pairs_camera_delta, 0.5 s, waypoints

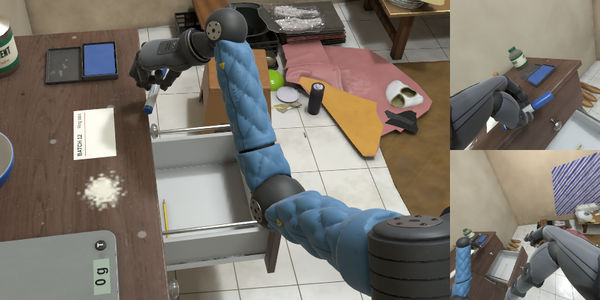R 466 -239 933, -77 57 28, -19 -63 75, 96, tips 17 -13 122, 29 106 123, 6 107 125, -18 107 121. L -132 -132 1147, -18 55 82, 97 24 6, 12, tips 17 -32 124, 25 -60 125, 6 -61 124, -13 -42 56. Camera 1248, 4 -67 -74

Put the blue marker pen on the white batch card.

R: position x=+0 y=+0 z=+0 rotation rx=-0.1 ry=+0.0 rz=+0.0 | L: position x=-98 y=+48 z=-64 rotation rx=-4.8 ry=-5.4 rz=-20.2 grip=-12 thumb thumb_x=+1 thumb_y=-15 thumb_z=-5 index index_x=-1 index_y=+7 index_z=-3 middle middle_x=+0 middle_y=+7 middle_z=-3 ring ring_x=+0 ring_y=+1 ring_z=+1
